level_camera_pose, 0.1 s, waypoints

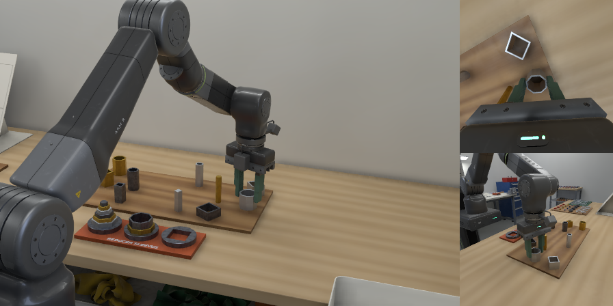R 63 633 1329, 0 100 0, 81 0 -59, 43. Base. Camera 1476, 1 37 93, 100 -3 0
R516658582500600500581500441043 B500500500

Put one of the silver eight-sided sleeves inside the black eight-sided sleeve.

R516658582500600500581500441031 B501500499
